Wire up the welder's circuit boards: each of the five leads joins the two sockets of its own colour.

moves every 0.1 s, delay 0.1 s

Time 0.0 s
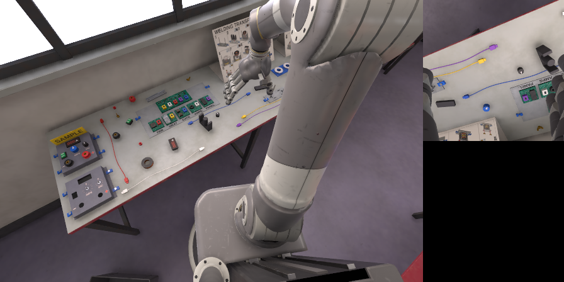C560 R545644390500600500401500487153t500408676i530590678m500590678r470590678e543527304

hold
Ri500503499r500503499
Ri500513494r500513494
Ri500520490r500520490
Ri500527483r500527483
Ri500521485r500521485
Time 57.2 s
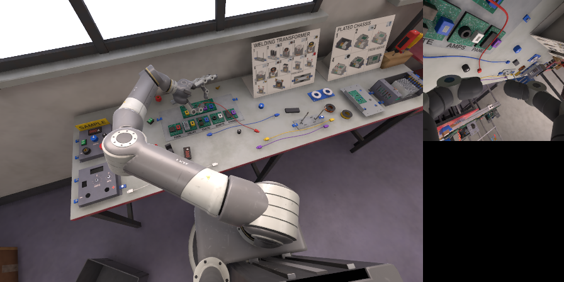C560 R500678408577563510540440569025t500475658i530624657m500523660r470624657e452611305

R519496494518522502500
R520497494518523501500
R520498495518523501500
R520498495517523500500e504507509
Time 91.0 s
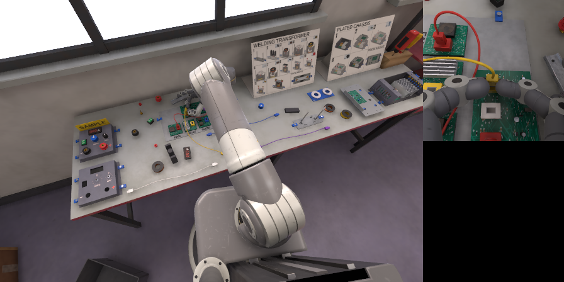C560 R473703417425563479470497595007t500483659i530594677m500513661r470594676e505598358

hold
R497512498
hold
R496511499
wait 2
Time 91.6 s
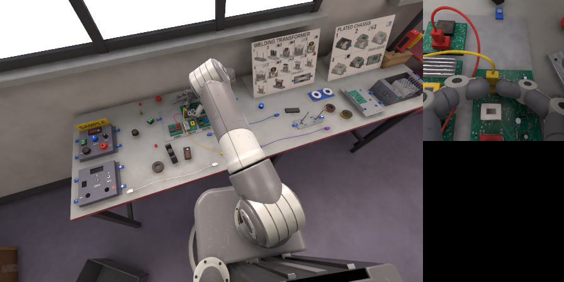C560 R472705417426563479470497595007t500483659i530594677m500513661r470595676e505599357

hold
R499504499t500523484m500465473
R499503500t500520486m500469477r500499501
R500503500500500499500t500519487m500471479
R501503500500500498500t500518488m500473481
R502503501500500497500t500517489m500474482
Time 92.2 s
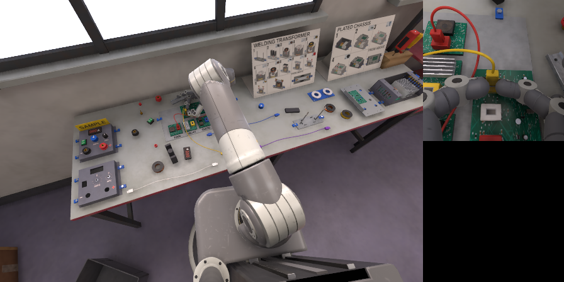C560 R472705417426564479470497595007t500483659i530594677m500513661r470595676e504599357

Rt500516489m500475483
Rt500516490m500476484
R503503501500500499500
Rt500515490
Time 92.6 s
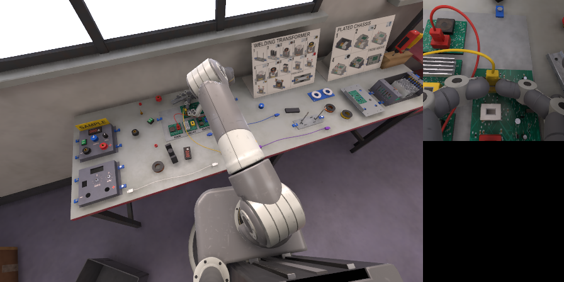C560 R473705417427566479470497595007t500483659i530594677m500512661r470595677e504599356

hold
Rm500477485
R500502500
R500501500e497502499
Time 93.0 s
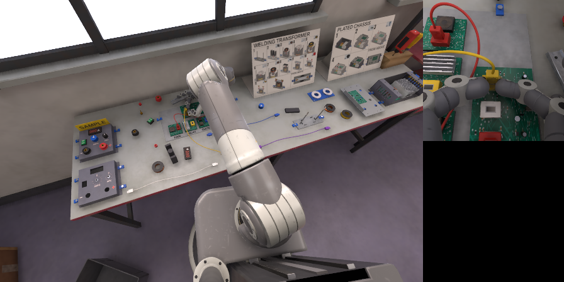C560 R473705417428566479470497595007t500482659i530594677m500512661r470595677e503598356

hold
R500500500
hold
hold
R500499500
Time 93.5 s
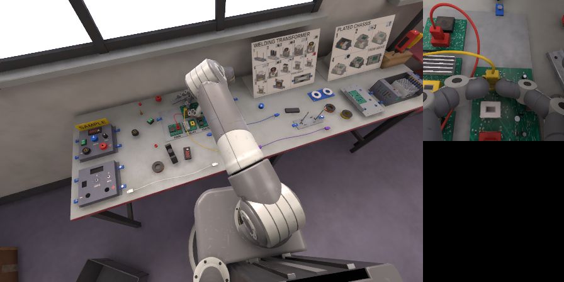C560 R473705417428566479470497595007t500483659i530594677m500512661r470595677e503599356

R501492500t500514491m500478486
R502481499t500513492m500480488
R504468498t500510494i500498500m500486492r500498500
R507459496t500507495m500489494
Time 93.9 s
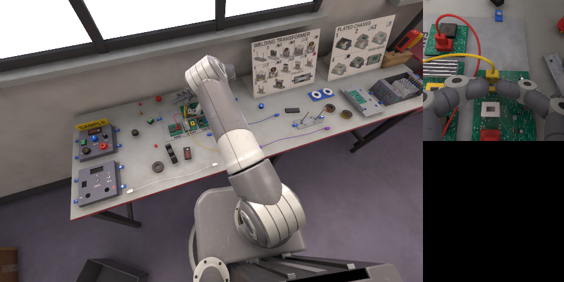C560 R474697416428566479470497595007t500482659i530594677m500512661r470594677e503592354

R512450494t500508495i500499500m500488493r500500499e502464488
R516446492500499500500i500501500
R518449490503496501500t500509494i500502500m500486492r500502500
R519455490507492502500t500510494m500485491
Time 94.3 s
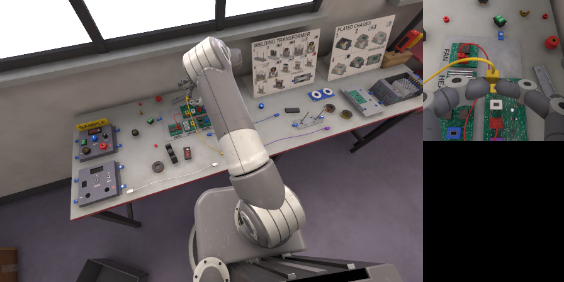C560 R480674413428566480468495595007t500482659i530594677m500512661r470594676e505575348

R520459490511488502500t500512493m500483489
R521460489514485503500t500513492m500481488e505475486
R524459487516483503500m500479487
R527459486517481503500
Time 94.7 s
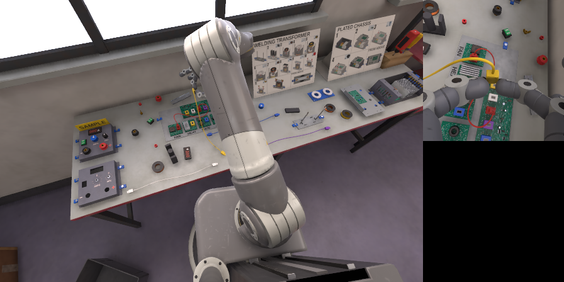C560 R490656408430568479450474583007t500482659i530594677m500512661r470595677e508562341

R529461487518480504500t500514491
R530463487519479504500
R531465488519478504500e510482487
R531467487519478504500e510485489
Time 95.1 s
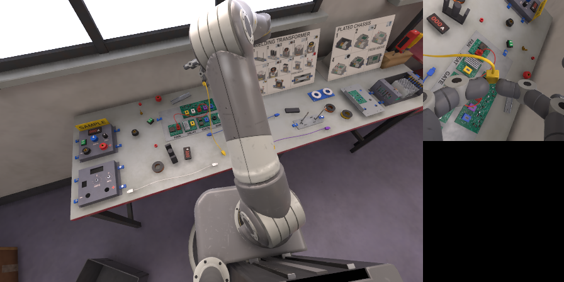C560 R503639402432570478431450552007t500482659i530594677m500512661r470594677e512552334

R531470488519478505500e512486490
R532471489519478505500
R533472490518478504500
R532473490518478504500
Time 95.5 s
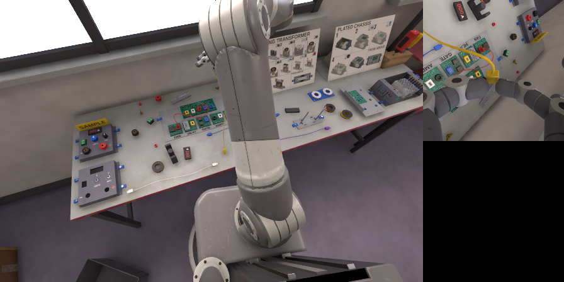C560 R517626397435572477424435510007t500482659i530594677m500512661r470594677e518545330

R532475490518478504500
R533476490518478504500
R534478491517478505500
R535478491517478505500e514496499
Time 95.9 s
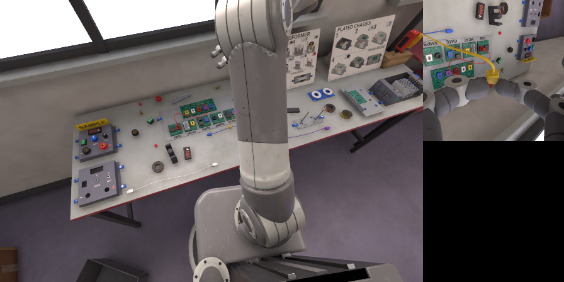C560 R532615392438575477433434466007t500482659i530594677m500512661r470594677e525541327

R536479491517478504500
R537480492517478504500
R539482492517477505500
R541485493516477505500e527497499
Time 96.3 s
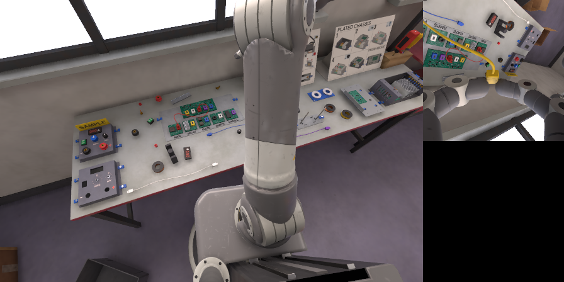C560 R549606389441577476457444429007t500482659i530594677m500512661r470594677e533540326

R543487494516477505500e532497498
R545490494516477505500e535498498
R547497495516478505500e533503502
R546507496516478505500e529507506
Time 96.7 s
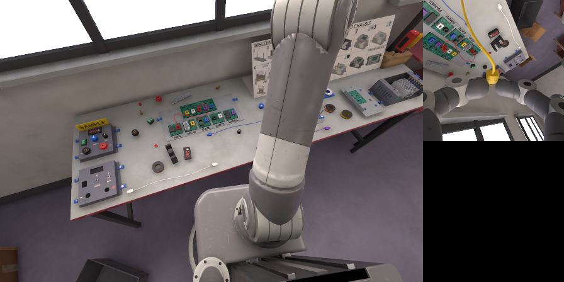C560 R570602386443578475490463407007t500482659i530594677m500512661r470594677e548540327

R534522496515479504500e514510510
R518534495513481504500e496511514
R498539492511483503500
R483539489510485502500
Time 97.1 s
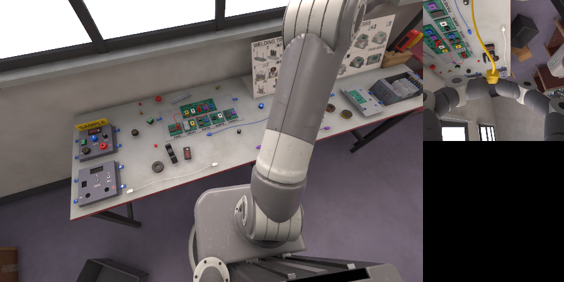C560 R579615383445579474521483404007t500482659i530594677m500512661r470594677e548544331

R472537485508490501500
R466537483504494500500
R462537481502497500500
R458538481e463499494
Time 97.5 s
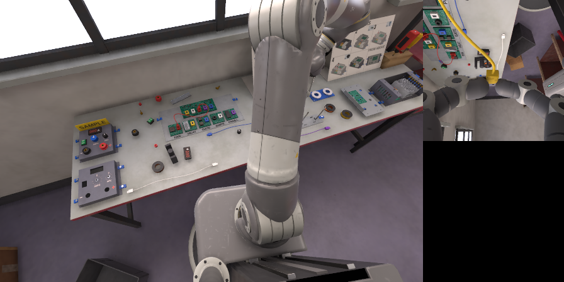C560 R565632376446580475532492406007t500482659i530594677m500512661r470594677e534543330

R456537480e463501493
R455536479
R455535479
R455534479
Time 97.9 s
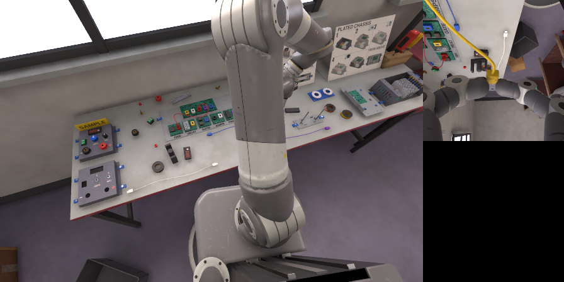C560 R544649367446580475532492406007t500482659i530594677m500512661r470594677e519543327

R455534479
R456535480e470506493
R457536480
R457538480
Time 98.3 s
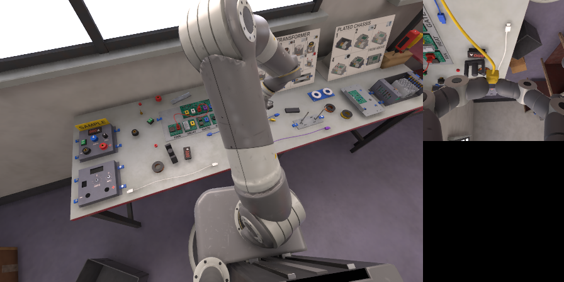C560 R525665357446581475532492406007t500482659i530594677m500512661r470594677e506546324

R458540480
R461541482e473518502
R465544484
R468546485
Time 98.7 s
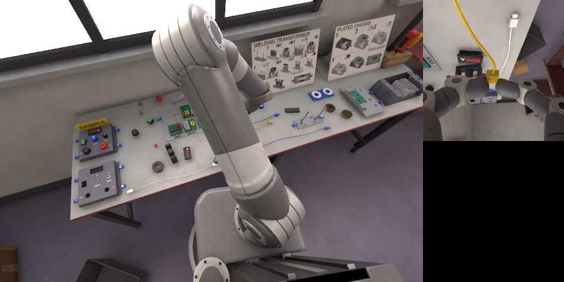C560 R507684349447581474532491406007t500482659i530594677m500512661r470594677e495554325

R475545487500500500500
R482542490e483530514
R488536494e486528513
R492530496
